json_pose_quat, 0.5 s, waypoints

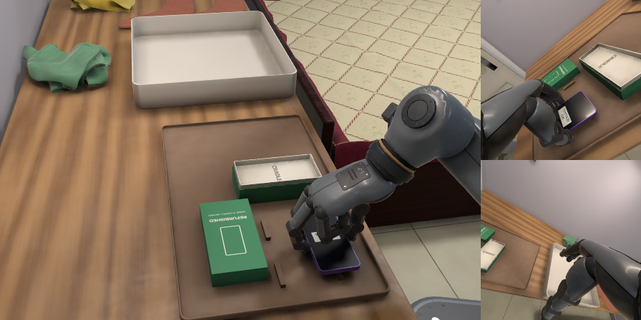R 503 -148 320, 0 0 -100, 100 0 0, 96, tips 17 -13 122, 29 106 123, 6 107 125, -18 107 121. L 489 212 27, 1 -1 -100, -95 -30 -1, 55, tips 17 -11 123, 27 -82 125, 6 -82 125, -13 -42 57. Base. Camera 554 759 547, 9 -80 -59, -99 -12 1
{"right": {"position": [0.503, -0.148, 0.320], "rotation": [0.000, -0.707, -0.707, 0.000], "gripper": 0.096, "thumb": [0.017, -0.013, 0.122], "index": [0.029, 0.106, 0.123], "middle": [0.006, 0.107, 0.125], "ring": [-0.018, 0.107, 0.121]}, "left": {"position": [0.489, 0.212, 0.027], "rotation": [0.001, -0.806, 0.592, -0.007], "gripper": 0.055, "thumb": [0.017, -0.011, 0.123], "index": [0.027, -0.082, 0.125], "middle": [0.006, -0.082, 0.125], "ring": [-0.013, -0.042, 0.057]}, "base": [0.000, 0.000, 0.000]}

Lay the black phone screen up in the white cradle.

{"left": {"position": [0.506, 0.183, 0.066], "rotation": [0.003, -0.693, 0.721, -0.005], "gripper": 0.040, "thumb": [0.018, -0.022, 0.123], "index": [0.027, -0.077, 0.125], "middle": [0.006, -0.077, 0.124], "ring": [-0.013, -0.041, 0.058]}}
